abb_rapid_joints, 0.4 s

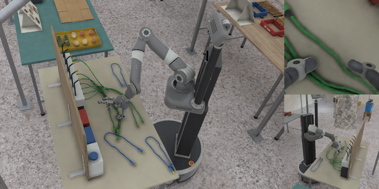R joints 32 65 68 135 76 -64 -26, 512 222 828, 46 17 -87, 84 -38 37, 56, tips 0 -39 165, 30 125 157, 0 41 169, -30 124 157. Torso joints 741. Base. Camera 231 1498 2454, 5 -68 -73, -98 -17 9
MoveAbsJ [32.4,64.6,67.9,134.9,76.0,-64.3,-25.6], vmax, fine, tool0;
g_MoveTo 55.8;
Set_thumb [0.0,-38.5,165.3];
Set_index [30.3,124.7,156.6];
Set_middle [0.0,40.6,169.0];
Set_ring [-30.3,124.5,156.9];
Set_torso [741.4];
Set_base [0.0,0.0,0.0];

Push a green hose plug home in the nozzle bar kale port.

MoveAbsJ [35.1,61.9,69.5,141.2,75.8,-65.7,-21.5], vmax, fine, tool0;
g_MoveTo 64.1;
Set_thumb [0.0,-47.0,167.9];
Set_index [30.3,124.5,156.5];
Set_middle [0.0,41.0,169.1];
Set_ring [-30.3,123.9,157.2];
Set_base [-0.1,0.0,0.0];
